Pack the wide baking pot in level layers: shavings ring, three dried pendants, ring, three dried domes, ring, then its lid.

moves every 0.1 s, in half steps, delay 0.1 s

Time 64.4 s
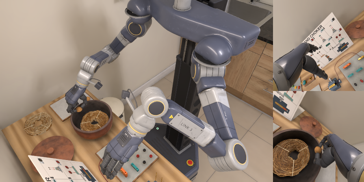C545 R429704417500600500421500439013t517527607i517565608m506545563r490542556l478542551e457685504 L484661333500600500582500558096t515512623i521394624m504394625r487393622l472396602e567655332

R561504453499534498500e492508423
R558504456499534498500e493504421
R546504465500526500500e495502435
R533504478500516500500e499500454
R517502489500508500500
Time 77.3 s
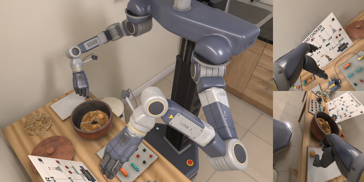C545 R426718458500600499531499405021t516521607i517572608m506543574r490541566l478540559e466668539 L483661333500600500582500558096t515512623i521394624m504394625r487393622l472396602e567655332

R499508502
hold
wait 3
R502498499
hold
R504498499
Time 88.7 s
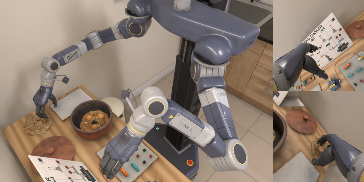C545 R382712425501600500453501412062t515509624i524586625m506585625r490540566l479539560e439663510 L483660333500600500582500558096t515512623i521394624m504394625r487393622l472396602e567655332

R458514506499510502500
R480506504
R494500502501502502500
hold
hold
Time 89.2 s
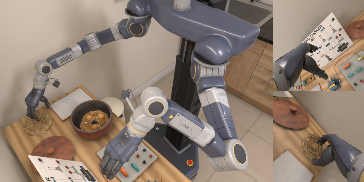C545 R374715427500600500447500415062t515509624i524586625m506585625r490540566l479539560e438662507 L483661333500600500582500558096t515512623i521394624m504394625r487393622l472396602e567655332

hold
R502500501
R502502501
R505520503
R505538503
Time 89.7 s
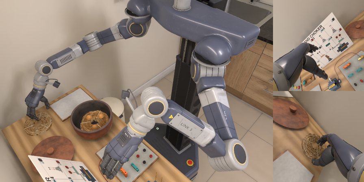C545 R374717427500600500448500415062t515509624i524586625m506585625r490540566l479539560e439663507 L483661333500600500582500558096t515512623i521394624m504394625r487393622l472396602e567655332

R505546503
R502542501
R502526501
hold
hold
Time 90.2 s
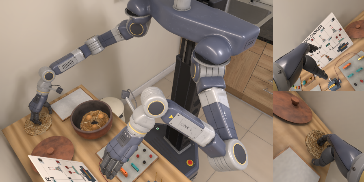C545 R374726427500600500448500415062t515509624i524586625m506585625r490540566l479539560e441667505 L483661333500600500582500558096t515512623i521394624m504394625r487393622l472396602e567655332

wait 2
Rt500505500i500495500m500495500
hold
Rt500505500i500495500m500495500
Rt500504500i500495500m500495500
Rt500504500i500495500m500495500
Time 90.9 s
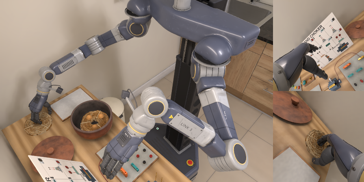C545 R374726427500600500448500415052t515513624i524581625m506580625r490540566l479539560e441667505 L483661333500600500582500558096t515512623i521394624m504394625r487393622l472396602e567655332

Rt500504500i500495500m500495500
Rt500499500i500499500m501500500
Rt500504500i500499500m500499500r500500499
Rt501510499i500497499m500498499r500500497l500500498
Rt501513499i499495500m500495499
R502488499t501511499r500500497l501500497
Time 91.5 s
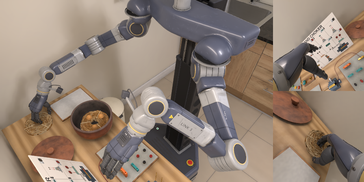C545 R374726427500600500448500415046t515516624i524578625m507577625r490540564l479540558e441667505 L483661333500600500582500558096t515512623i521394624m504394625r487393622l472396602e567655332

R502470501t500511499i500493500m500493499r500500497
R515452502500496500500i500493499l501501498e493482517
R540438501500488500500t500511498r500500497l500500498e497480530
R566432499500480500500l500500498
R581430499500476500500t501512498r500501497l500500498
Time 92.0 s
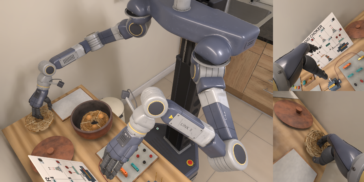C545 R382713427499600500455500411045t515516624i523576625m507576625r490540560l479540555e441663512 L483661333500600500582500558096t515512623i521394624m504394625r487393622l472396602e567655332

R591438498499472498500
R596446499499470498500r500501497l500501498e509490531
R602458499500470500500
R608474499502468499500
R610488498501468498500r500501499l500501499
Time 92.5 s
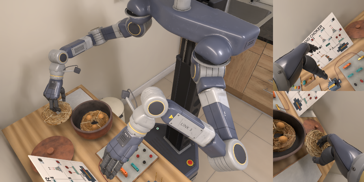C545 R408700426499600500480500402045t515516624i523576625m507576625r490541557l478541552e445663521 L483661333500600500582500558096t515512623i521394624m504394625r487393622l472396602e567655332

R610498498499468498500e517512516
R610504498499468498500e517512514
R606506500499468498500e515512508
R591506498499472498500
R566506499499480498500
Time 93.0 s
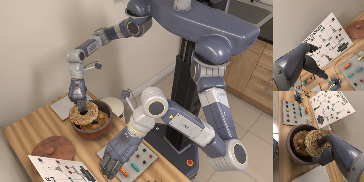C545 R436701425500600500509500400045t515516624i523576625m507576625r490542556l478542551e450666524 L484660333500600500582500558096t515512623i521394624m504394625r487393622l472396602e567655332

R540504501500488500500
R517500501
hold
R502500501
hold
hold
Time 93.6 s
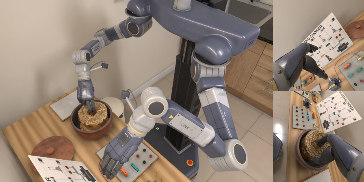C545 R441702425500600500514500401045t515516624i523576625m507576625r490542556l478542551e450667524 L483661333500600500582500558096t515512623i521394624m504394625r487393622l472396602e567655332

hold
R500510500
R500524500
R501530502
R501530502
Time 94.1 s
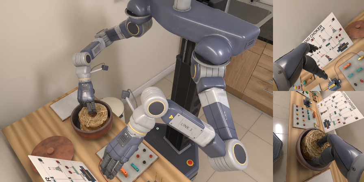C545 R441706425500600500514500401045t515516624i523576625m507576625r490542556l478542551e452669524 L483661333500600500582500558096t515512623i521394624m504394625r487393622l472396602e567655332

R502526501
R502520501
hold
R500502500
hold
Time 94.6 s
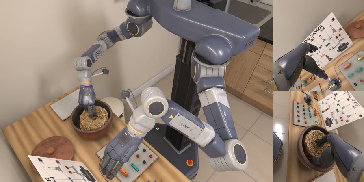C545 R441711425500600500514500401045t515516624i523576625m507576625r490542556l478542551e454671524 L484661333500600500582500558096t515512623i521394624m504394625r487393622l472396602e567655332

hold
Rt502512498i500495499m499494498r500501499
Rt501506499i500498499m499497499r500501500
R502500501t499500500i500499500m500500501r500499500
Rt499499500i500501500m500502500r500499500
R501496502t499497500i500503500m500503500
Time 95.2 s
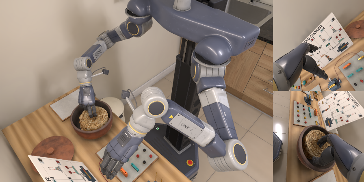C545 R441711425500600500514500401047t515515624i523577625m507576626r490542556l478542551e454671524 L483661333500600500582500558096t515512623i521394624m504394625r487393622l472396602e567655332

R501484502t500497500i500504500m500504499
R502468501t500497500m500503500
R496460493500502500500t500499500i500502500m500503500r500500503l500499501e474478491
R480460477500508500500r500499503l501498505e464474477
R462468457500516500500r500499507l500499503
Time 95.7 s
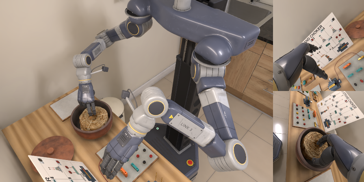C545 R440704424500600500513500401054t515512624i523581625m507581625r490541557l478541552e449667522 L484660333500600500582500558096t515512623i521394624m504394625r487393622l472396602e567655332

R446480437500524500500l501499505
R437492423500530500500r500500503l501499504
R434498419500530500500r500500502e459484425
R432502420498530501500r500500502l500500502e464480427
R433506422499532502500l500500501
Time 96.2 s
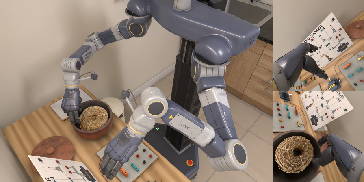C545 R424701405501600501489501401055t515512624i523581625m507582625r490540564l479539558e437663504 L483661333500600500582500558096t515512623i521394624m504394625r487393622l472396602e567655332

R435510421499532502500r500500502l500500501
R434516419499532502500
R437522421499534502500e489484414
R440524424499534502500e495482414
R450522438499528502500e502486424
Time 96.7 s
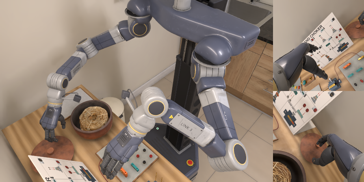C545 R406705382501600500459501409055t515512624i523581625m507582625r490540566l479539560e433658480 L484661333500600500582500558096t515512623i521394624m504394625r487393622l472396602e567655332

R464516456499520502500
R479508477499512502500
R489504493
hold
hold
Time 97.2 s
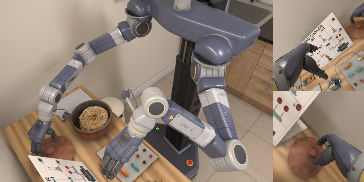C545 R399708374500600500448500415055t515512624i523581625m507582625r490540566l479539560e434657472 L484661333500600500582500558096t515512623i521394624m504394625r487393622l472396602e567655332

hold
R499520502t500505500i500496500m499496500
R494540502i500495500m499495500
R497548503t500505500i500495500m500495500
R499542502i500499500m500499500
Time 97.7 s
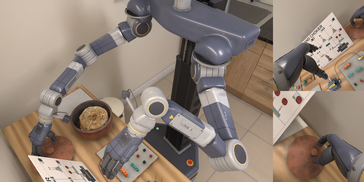C545 R398715374500600500448500415046t515516624i523577625m506577625r490540566l479539560e436660471 L484661333500600500582500558096t515512623i521394624m504394625r487393622l472396602e567655332

R501526504t501507499i500497499m500497499r500500498l500500498
Rt500501500i500499500m500499500r499500500l501500500
Rt500504500i500497500m500496500r500500499l500500499
Rt500498501i500500501m500500501r500500501l500500501
Rt500502500i500497500m500497500
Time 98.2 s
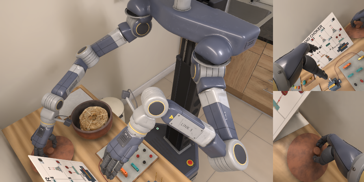C545 R398719374500600500448500415038t515520624i523574625m506574625r490540565l479539559e437661471 L484661333500600500582500558096t515512623i521394624m504394625r487393622l472396602e567655332

Rt500504500i500496500m500495500
Ri500495500
Rt500504500i500496500m500495500
Rt500499500i500495500m500495500
Ri500495500m500495500
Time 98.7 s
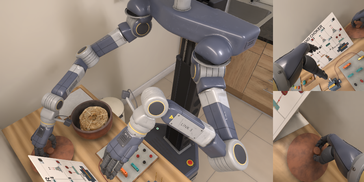C545 R398719374500600500448500415029t515523624i523568625m506567625r490540566l478539560e437661471 L484661333500600500582500558096t515512623i521394624m504394625r487393622l472396602e567655332

Ri500495500m500495500
Ri500501500m500495500
Rm500495500
Rt500502500i500498500m500499500
Rt501512498i500492499m500495498r500500499l500500499
Rt501517496i499489497m500493496r500500497l501500497
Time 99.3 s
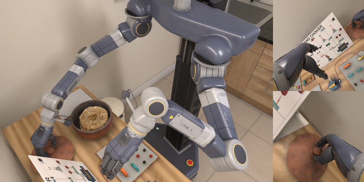C545 R398719374500600500448500415027t515522624i524567626m506563626r490540566l478539560e437661471 L484661333500600500582500558096t515512623i521394624m504394625r487393622l472396602e567655332

R502496501t501514497i499491498
R502480501t501516496i498491497m499492496r500500497l501501497
R503456503t502519495i498489497m499491496r500500497l501500498e489480505
R505422511498488501500t502522494i498488496m500490496l500500498e480470516
R511398522498476501500t502525492i498487495m500490495r500500497l500500498e479468527
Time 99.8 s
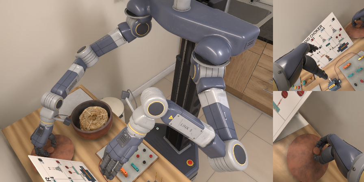C545 R398714374500600500449500414024t515524624i524565626m506561625r490540561l479540555e434658473 L483661333500600500582500558096t515512623i521394624m504394625r487393622l472396602e567655332

R524398532500470500500t502527491i498485495m500489495l500500498e481470535
R538412543500466500500r500501497l500501498e485478542
R556440556500466500500l500501498e494498556
R573464568499468498500r500501498l500501498e502512568
R583482575501470498500e509520572
